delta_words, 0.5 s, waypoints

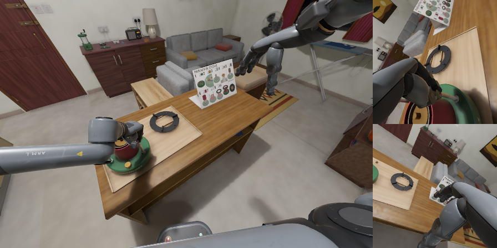R 195 173 336, 0 100 0, -36 0 93, 96, tips 17 -13 122, 29 106 123, 6 107 125, -18 107 121. L -226 474 343, -14 99 4, -28 0 -96, 0, tips 17 -39 123, 23 -47 123, 6 -57 125, -14 -43 57. Camera 659, 0 73 68, 100 0 0

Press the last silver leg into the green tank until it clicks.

R right 0 L down 9 near 1 tipaway 0t503478491i500506498m500518489r500500500
